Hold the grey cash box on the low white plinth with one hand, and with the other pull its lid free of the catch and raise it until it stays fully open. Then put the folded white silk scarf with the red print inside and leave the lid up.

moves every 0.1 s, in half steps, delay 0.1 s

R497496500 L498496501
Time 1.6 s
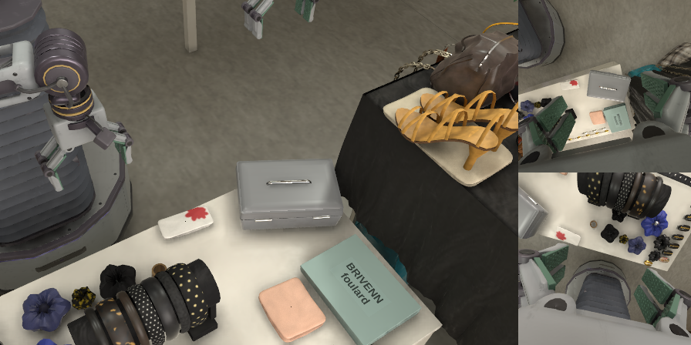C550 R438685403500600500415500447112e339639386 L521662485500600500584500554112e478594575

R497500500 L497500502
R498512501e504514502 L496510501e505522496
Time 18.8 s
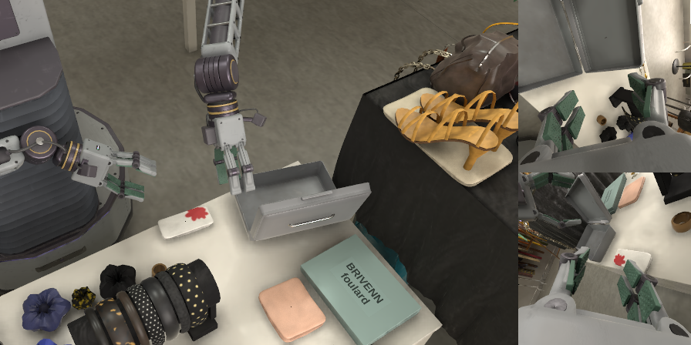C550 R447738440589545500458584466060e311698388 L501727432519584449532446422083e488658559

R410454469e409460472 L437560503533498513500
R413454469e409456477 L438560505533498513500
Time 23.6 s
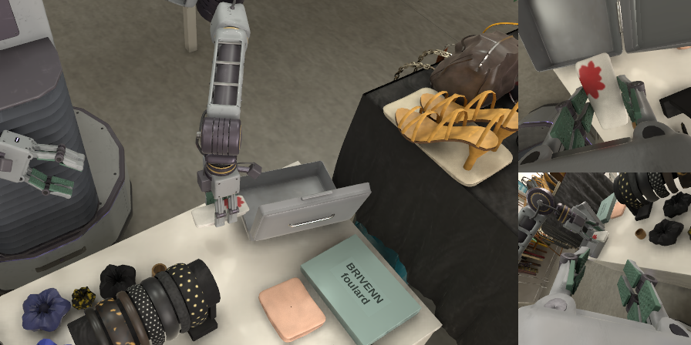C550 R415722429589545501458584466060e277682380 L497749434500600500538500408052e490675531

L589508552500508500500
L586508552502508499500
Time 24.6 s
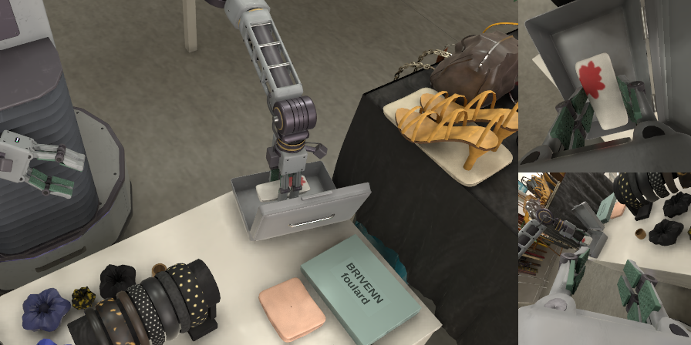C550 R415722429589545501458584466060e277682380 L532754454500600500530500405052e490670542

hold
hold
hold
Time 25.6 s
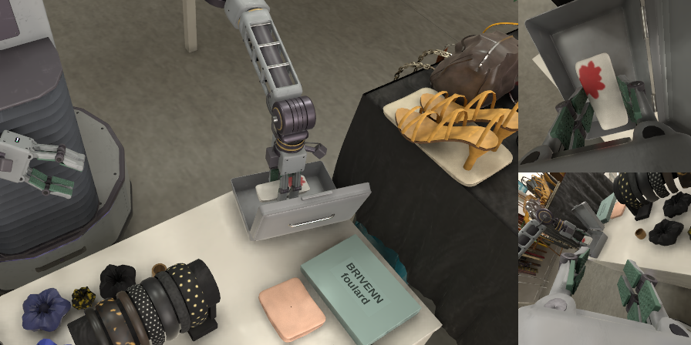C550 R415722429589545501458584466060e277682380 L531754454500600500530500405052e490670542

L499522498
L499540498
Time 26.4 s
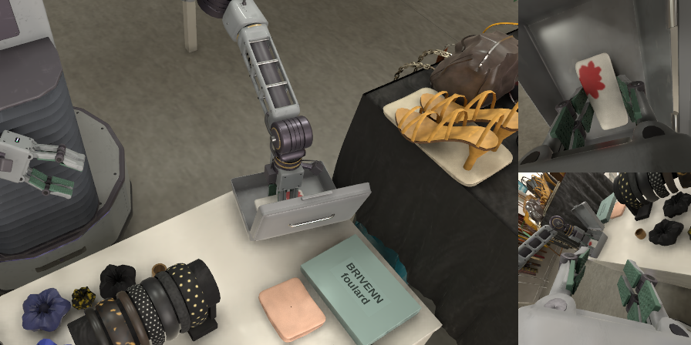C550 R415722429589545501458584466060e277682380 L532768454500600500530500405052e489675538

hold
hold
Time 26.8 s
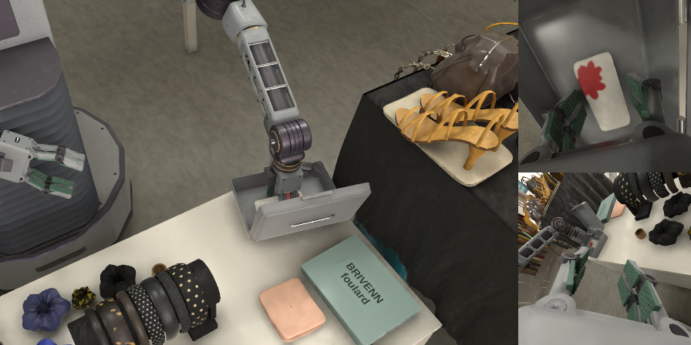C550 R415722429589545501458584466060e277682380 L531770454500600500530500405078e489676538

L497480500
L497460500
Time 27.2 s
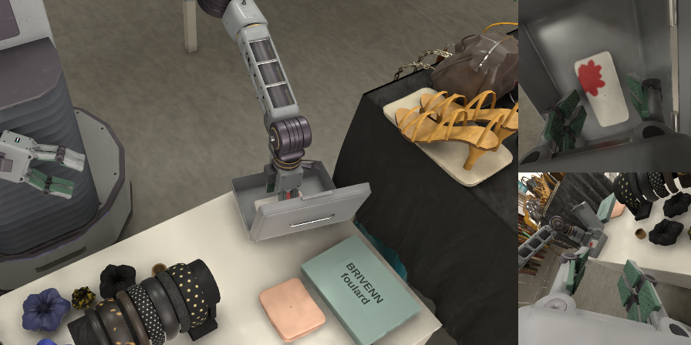C550 R416722429589545501458584466060e277682380 L531766454500600500530500405078e489674539

L495400514
L489402531
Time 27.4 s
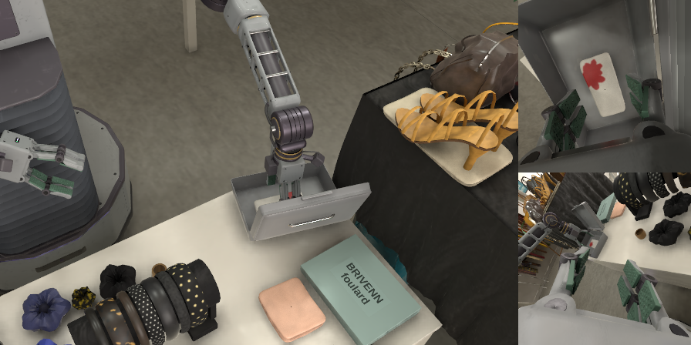C550 R416722429589545501458584466060e277682380 L531758454501600500530499405080e490671541

L485408549
L479418567
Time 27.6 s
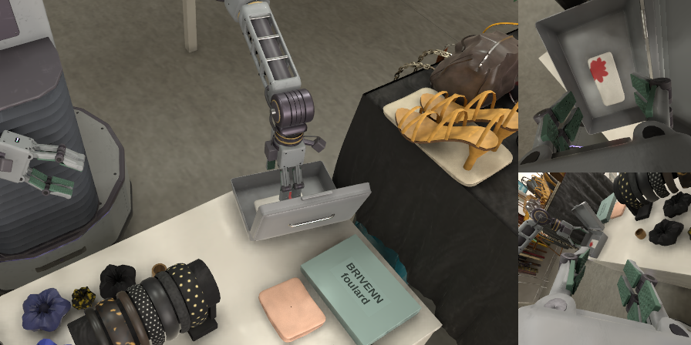C550 R416722429589545501458584466060e277682380 L530748457501600500530499405090e490666546

L475430578
L474434581
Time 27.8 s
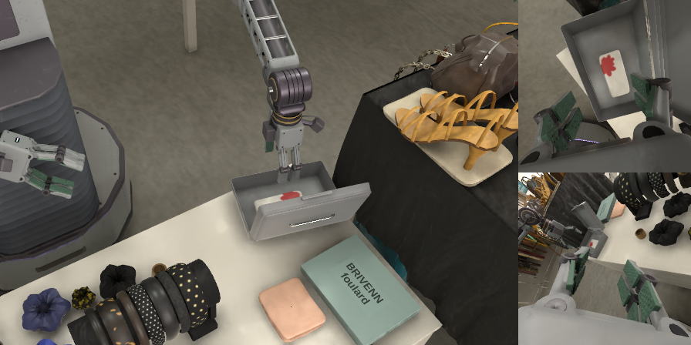C550 R416722429589545501458584466060e277682380 L528739464501600499530499405090e489660554

L476438580
L477444571
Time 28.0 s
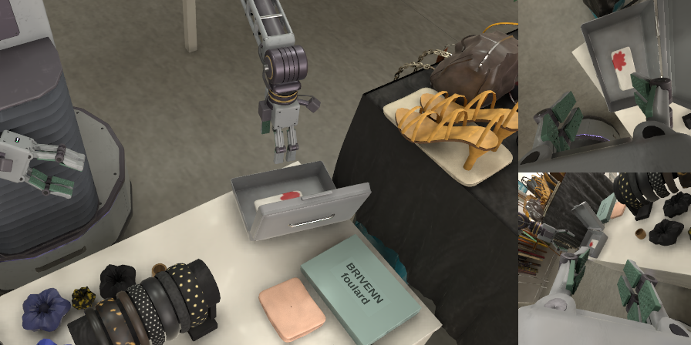C550 R415722429589545501458584466060e277682380 L526732472501600499530499405090e486654563

L483456556
L488470537
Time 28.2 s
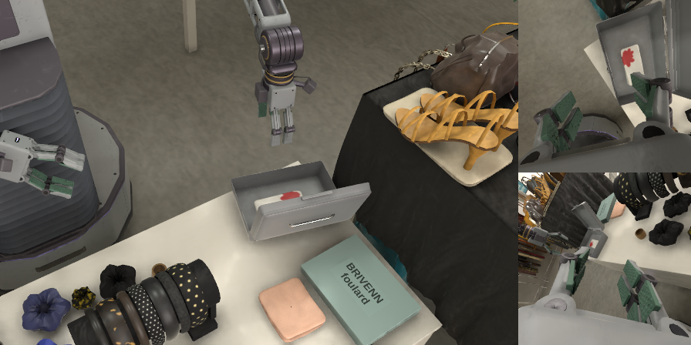C550 R415722429589545501458584466060e277682380 L523726480501600499530499405090e483647570

L492484519
hold
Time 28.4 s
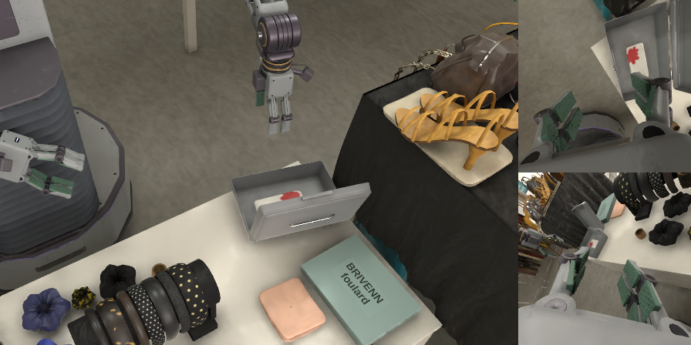C550 R415722429589545501458584466060e277682380 L522723484500600499530499405090e481644574

hold
hold
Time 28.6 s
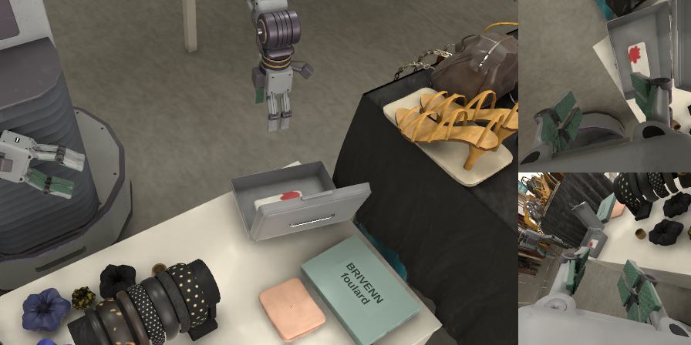C550 R415722429589545501458584466060e277682380 L522722485500600499530499405090e481643574

hold
hold
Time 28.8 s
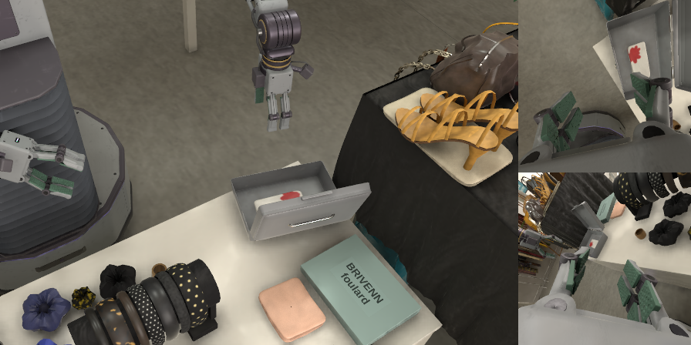C550 R416722429589545501458584466060e277682380 L522722485500600500530500405090e481644574

hold
hold
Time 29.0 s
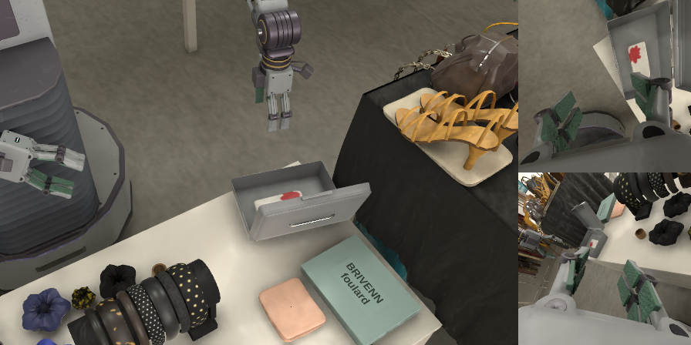C550 R416722429589545501458584466060e277682380 L522722485500600500530500405090e481644574

hold
hold
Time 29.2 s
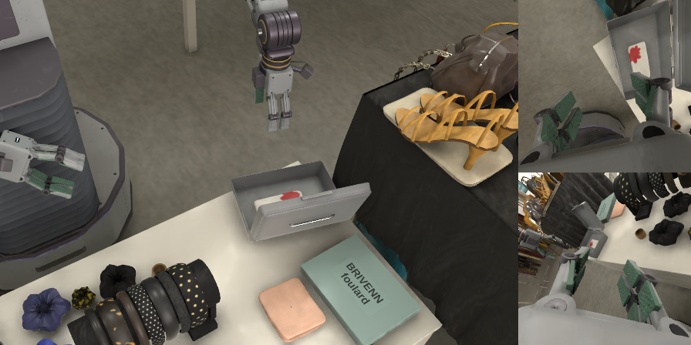C550 R416722429589545501458584466060e277682380 L522722485500600500530500405090e481644574

done
